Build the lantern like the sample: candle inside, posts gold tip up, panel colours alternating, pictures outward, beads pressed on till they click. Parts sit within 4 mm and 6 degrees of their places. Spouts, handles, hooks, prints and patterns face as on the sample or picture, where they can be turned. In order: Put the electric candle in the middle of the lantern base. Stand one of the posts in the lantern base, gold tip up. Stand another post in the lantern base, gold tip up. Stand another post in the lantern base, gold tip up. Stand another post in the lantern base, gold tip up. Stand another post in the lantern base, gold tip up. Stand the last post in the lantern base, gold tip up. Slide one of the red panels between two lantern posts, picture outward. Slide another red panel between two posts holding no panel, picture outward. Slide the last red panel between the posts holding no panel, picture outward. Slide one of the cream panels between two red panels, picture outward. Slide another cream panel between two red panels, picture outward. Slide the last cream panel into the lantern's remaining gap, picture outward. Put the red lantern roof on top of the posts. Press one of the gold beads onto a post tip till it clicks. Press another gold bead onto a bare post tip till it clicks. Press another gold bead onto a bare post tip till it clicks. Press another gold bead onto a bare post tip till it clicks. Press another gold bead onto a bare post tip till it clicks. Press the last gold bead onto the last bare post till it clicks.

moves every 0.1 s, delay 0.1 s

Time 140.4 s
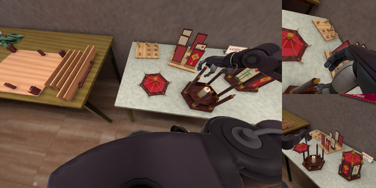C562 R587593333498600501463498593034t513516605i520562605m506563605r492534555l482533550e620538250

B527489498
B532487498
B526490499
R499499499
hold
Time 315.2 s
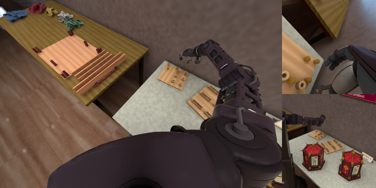C562 R588625387517597518428500569040t513513604i521566605m506566605r492534556l482533550e594570300

R500503501
R500501500500501500500
hold
R499499499500500500500
hold
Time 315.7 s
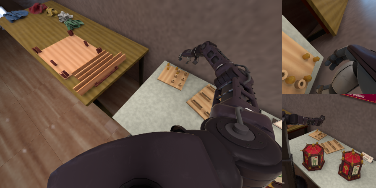C562 R588627389518597518430500572040t513513604i521566605m506566605r492534556l482533550e592571302

hold
R499501499
R499507499e500507500
R499515499e501516500
R499522499e501524500
R499526499e499526500
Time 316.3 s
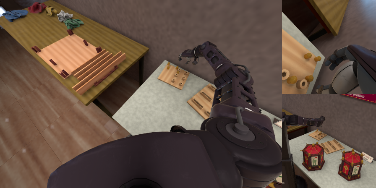C562 R588627389518597518430500571040t513513604i521566605m506566605r492534556l482533550e592571302

R499530498e497528501
R499525498e498525500
R499520499e499521500
R499519499e500520500
R500519499e500521500
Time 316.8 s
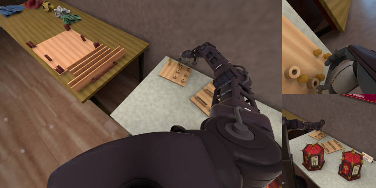C562 R588629389518597518430500571040t513513604i521566605m506566605r492534556l482533550e591572302

R500515499e502519499
R499507499e502513499
Re501505500
hold
hold
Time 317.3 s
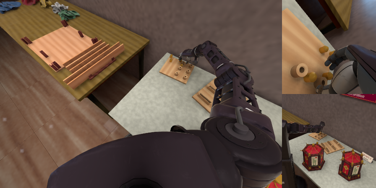C562 R588627389518597518430500571040t513513604i521566605m506566605r492534556l482533550e592571301

hold
R499506498t500503500i499497500m500497500
R499512498t500505500i499495500m500495500
R499517498
R500518498t500504500i500496500m500495500
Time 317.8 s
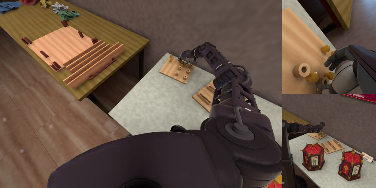C562 R588629389518597518430500571035t513515604i520563605m506563605r492534556l482533550e591572302

R499516499t500503500i500497500m500495500
R499512499t500503500i500497500m500495500
R499507499t500503500i500497500m500495500
R499503499t500504500i500497500m500495500
R499501499i500497500m500495500
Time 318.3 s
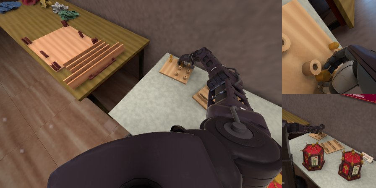C562 R588637389518597518430500571024t513520604i520558605m506556605r492534556l482533550e587576303

Rt500504500i500497500m500495500
Rt500504500i500497500m500495500
Rt500499500i500497501m500501500
Rt500503499i500501500m500498499
Rt500508498i500499499m499496498r500500498l500500498
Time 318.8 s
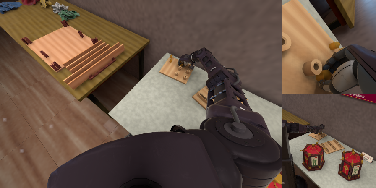C562 R588637389518597518430500571017t513523605i520553605m506551606r492534556l482533550e587576303

Rt501512497i500498499m499494498
Rt500510497r500500497l501500498
Rt500510498i499496499m500494498l501500498
Rt500509498i499495499r500500498
Rt500506499i499496499r500500498l500500498
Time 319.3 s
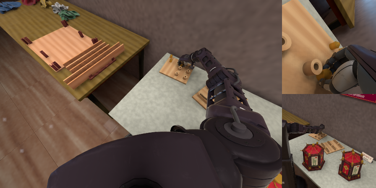C562 R588637389518597518430500571014t513526604i520554605m505551605r492534553l483533547e587576303

Rr500500498l500500498
Rt500507498m500495498r500500498
R500498497t500508498i500497499r500500498l500501498
hold
R500499497
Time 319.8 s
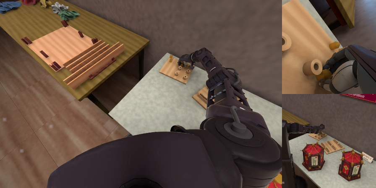C562 R588637389518597518430500571014t513525604i519553605m505550605r492533550l483533545e587576303

R499499498r499501499l500501499
hold
hold
R499495499
R499492499t499508498r500501499
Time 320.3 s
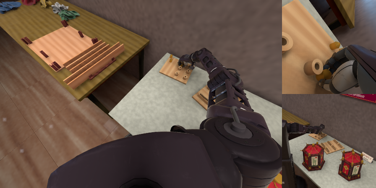C562 R588637388518597518430500571014t513525604i520553605m505550605r491534548l482534543e588576302

R499492499
R499494499
hold
hold
hold
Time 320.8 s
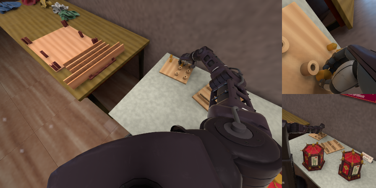C562 R588634388518597518430500571014t513525604i520553605m505550605r492535548l482534543e589575302

R499497499
R499491499e501491500
R500482498e502483499
R500474498e502477499
R499473498e501476499
R498474499e500476500
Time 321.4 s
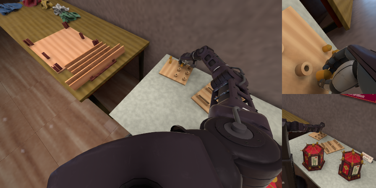C562 R588633388518597518430500572014t513525604i520553605m505550605r492535548l482534543e590574301

R498476499e500477500
R499477499e499478500
R499482499e497480501
R499490499e496488502
hold
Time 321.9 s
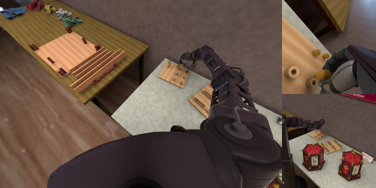C562 R588633388518597518430500571014t513525604i520553605m505550605r492535548l482534543e590574302

hold
hold
hold
hold
B499501498
B496507489
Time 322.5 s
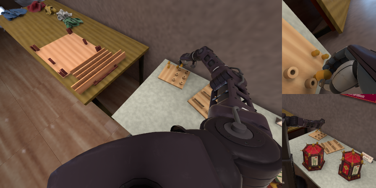C562 R588634388518597518430500571014t513525604i520553605m505550605r492535548l482534543e590574302

B492517475
B488527460
B485535448
B483541439
B481545432
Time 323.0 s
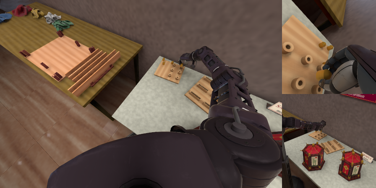C562 R587634388518597518430500571014t513525604i520553605m505550605r492535548l482534543e589574301

B480548428
B480548429
B481546431
B483541438
B485535447
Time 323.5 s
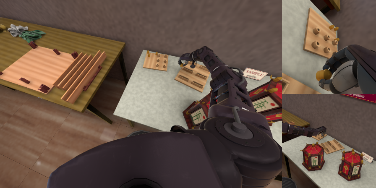C562 R588634389518597518430500571014t513525604i520553605m505550605r492535548l482534543e590574303

B487528458
B491519471
B496509486
Rt501508498r500501499l500501500
hold
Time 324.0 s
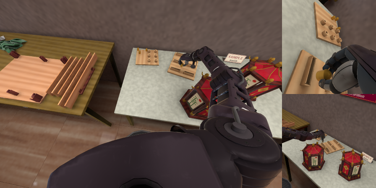C562 R588634389518597518430500571014t513525604i520553605m505550605r492535548l482534543e590575303

hold
hold
hold
hold
hold
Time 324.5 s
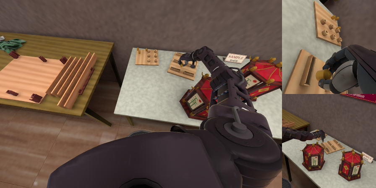C562 R588634388518597518430500571014t513525604i520553605m505550605r492536547l482535543e590574302

R499493499500499500500
R499484498
R499472497500498500500
R499462495500497500500
R498453491500495500500
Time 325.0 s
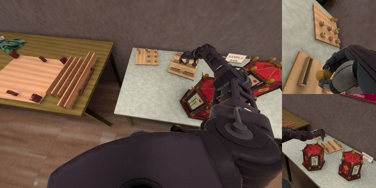C562 R588628388518597518429500570014t513525604i520553605m505550605r492536547l482535543e592572301

R497448487500495500500
R495448478500495501500t499509498
R494453470500495501500t500510497m500494497
R492464459500494500500t500511496i499496499
R490476451500494500500t500512496
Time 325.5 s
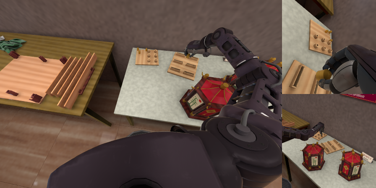C562 R586604380516597520423500564014t513525604i520553605m505550605r492536547l482535543e604562292

R490487445500494501500
R491495443499495501500m499493497
R493500442499495501500
R496501443499494501500
R501500443500494501500e509462456
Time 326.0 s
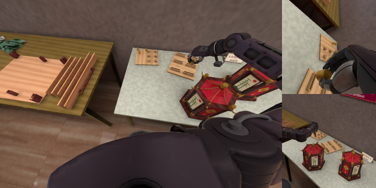C562 R582598353514597522418500557014t513526604i519553605m505550605r492536547l482535543e617547270

R504500443500495501500
R508500443499495501500
R512500444499495501500
R515501446500495501500
R517501447500495501500
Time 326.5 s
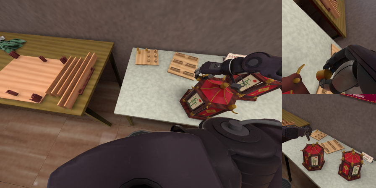C562 R585597324512597523413499548014t513526604i519553605m505550605r492536547l482535543e619529247

R517502450499495500500
R515504456499495500500
R512506466499496500500
R509507475500497500500
R506507484500498500500
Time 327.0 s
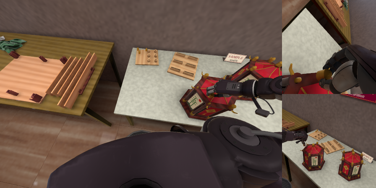C562 R592599301509597524409498541014t513526604i519553605m505550605r492536547l482535543e615527225

R503507490t499507498i500497499m500495498
R501506495499499500500
R500504499
hold
hold
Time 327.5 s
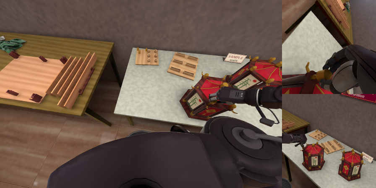C562 R594602296508597524408498539014t512525604i520553605m505550605r492536547l482535543e614529220

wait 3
R498500501
R498500502
hold
R499500502
hold
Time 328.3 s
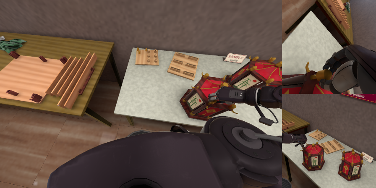C562 R594602296508597524408498539014t512525604i520553605m505550605r492536547l482535543e614529221

hold
Rt501508498i499497499m500494498
R499502500500500501500t501514496i499494498m500492496
R499504501500500502500t501516495i499493498m500491496
R499505501
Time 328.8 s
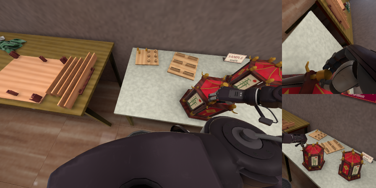C562 R594602296508597524408498539014t513525604i519553605m505550605r492536547l482535543e614529221

R499506500499500501500i499493498
R499506500m499491496
R499506501
R499505501
R499505501
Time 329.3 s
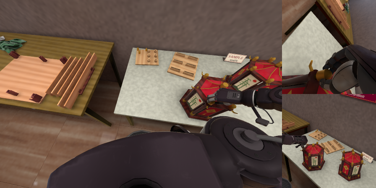C562 R594606296506597523408496539013t513526604i520553605m505550605r492536547l482535543e615531222

R498506500
R498506500
R499506500
R499506500t501517494i499493498m500491496
R499508500t502519493i499492497m500490495
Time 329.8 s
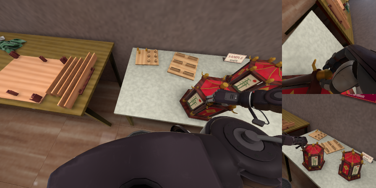C562 R594608296506597523408496539012t512526604i519552604m505549605r492536547l482535543e615532223

R499510501t503521492i499490497m500489495
R499511501t504522492
R500511501t504523491
R500509501
R500505501
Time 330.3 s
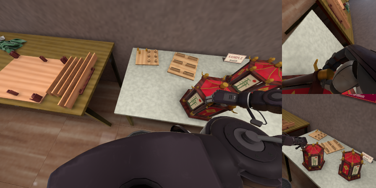C562 R595609297506597524408496539011t511527603i520551604m506549604r492536547l482535543e616533224

R500503501
hold
hold
hold
R499502500t502512497i499495499m499494498
R499500500t500501500i500500501m500499500
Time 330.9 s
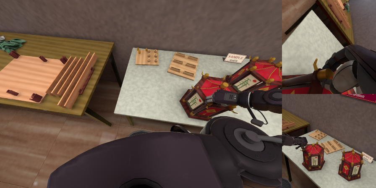C562 R595609296506597524408496539011t511527604i520552604m506549604r492536547l482535543e616533223

R499500501t500498500i500502500m500502500
R499499501t500497500i500504500m500504500
R499494500t500490500i500511500m500513500r500500501l500500501
R498489500t501488500i500513500m500516500r500497503l500498504
R498483500t501491500i500508500m499511500r500498505l500499503
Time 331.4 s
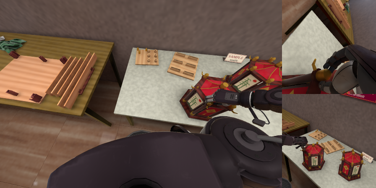C562 R594607296506597523408496539027t511519604i520560605m506558605r492536548l482535543e615532222

R498480501r500499503l501498504
R499479501r500500502l501499503
R499481501r500500502e497492495
R499485500e497493497
R499489500r500500502l500500502
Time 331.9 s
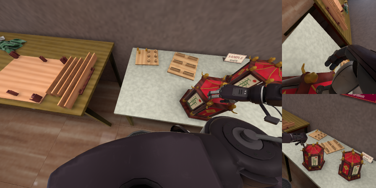C562 R594598296506597523408496539041t512512604i520565605m505566605r492534553l482533549e613529220

R499493501
R499496501r500500502
R499498501
hold
R498500501
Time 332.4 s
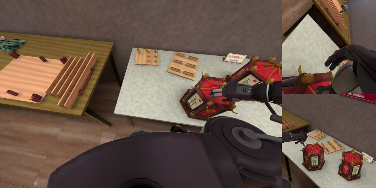C562 R594595296506597523408496539041t512512604i520565605m505566605r492534555l482533550e613527219

hold
hold
B500499503
B502496511
B504491522
B505486533
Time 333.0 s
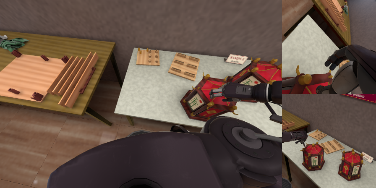C562 R594595296506597523408496539041t512512604i520565605m505566605r492534555l482533550e613527218

B507482544
B509479554
B510477562
B511474568
B512472572
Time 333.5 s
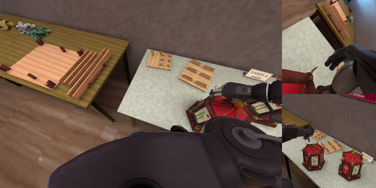C562 R594595296506597523408496539041t512512604i520565605m505566605r492534555l482533550e611527216

B513470577
B514470578
B514470577
B513472574
B512473571
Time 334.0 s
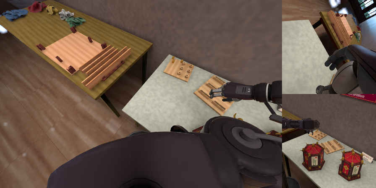C562 R594595296506597523408496539041t512512604i520565605m505566605r492534555l482533550e611527215

B511475565
B509478557
B507482548
B506486537
B505489527
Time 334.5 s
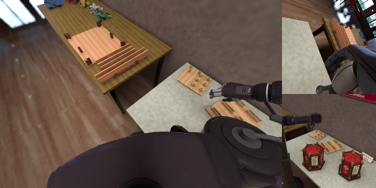C562 R594595296506597523408496539041t512512604i520565605m505566605r492534555l482533550e611527216

B502494516
hold
hold
hold
hold
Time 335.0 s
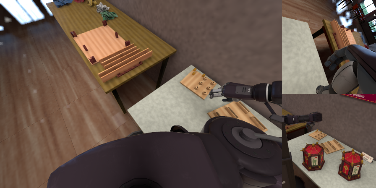C562 R594595296506597523408496539041t512512604i520565605m505566605r492534555l482533550e613527219

hold
hold
hold
hold
R504500505499503500500
R510501511499508500500
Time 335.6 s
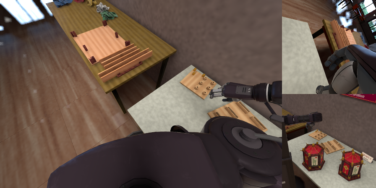C562 R594595296506597523408496539041t512512604i520565605m505566605r492534555l482533550e613527219

R518501519498513501500
R526502526497518502500
R533502533497523502500
R538503537497527502500
R541503539497529503500
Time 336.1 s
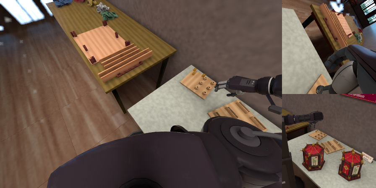C562 R605596306508598517421496561041t512512604i520565605m505566605r492534555l482533550e615527226

R542503540497529503500
R541502540498529503500e505501536
R539502540498529504500e503501536
R537503542499529504500
R535503546499529504500
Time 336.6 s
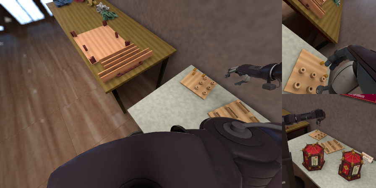C562 R627597325508599508461496592041t512512604i520565605m505566605r492534555l482533550e618528243

R529503550500529503500
R521503553500529504500
R507504554501528504500
R496504554501529504500
R484504551502530504500
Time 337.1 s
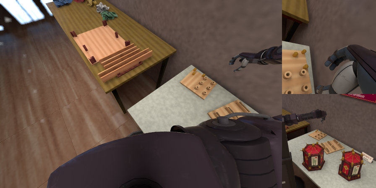C562 R640599350502600504510496599041t512512604i520565605m505566605r492534555l482533550e618539264

R475502548503530503500
R467500547503530503500
R464501545503530502500
R466513539504529502500
R472526532504528502500
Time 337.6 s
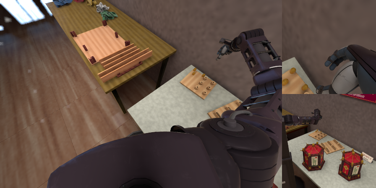C562 R628602375497600507558496581041t512512604i520565605m505566605r492534555l482533550e608564285

R483537518504527502500
R492541506504524501500
R498535499503519501500
R499528498503514501500
R499519499502510500500
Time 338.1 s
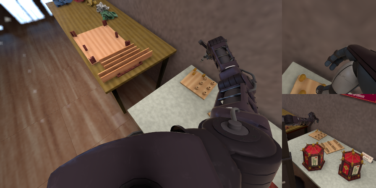C562 R621619384497599514587495549041t512512604i520565605m505566605r492534555l482533550e594575297

R499513499501507500500
R499507499501505500500
R500503499
hold
hold
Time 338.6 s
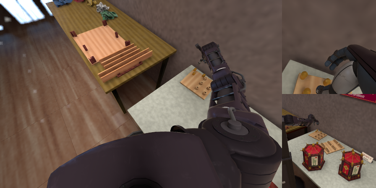C562 R621626384499599517593495537041t512512604i520565605m505566605r492534555l482533550e591577299

R498499499
hold
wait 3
R500499497
R500498497
hold
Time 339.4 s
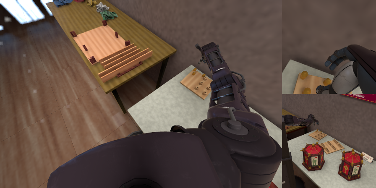C562 R621626383499599517592495538041t512512604i520565605m505566605r492534555l482533550e591578299

hold
hold
R499501499
R499506499e501504501
R499514499e501513501
R499521499e500520501
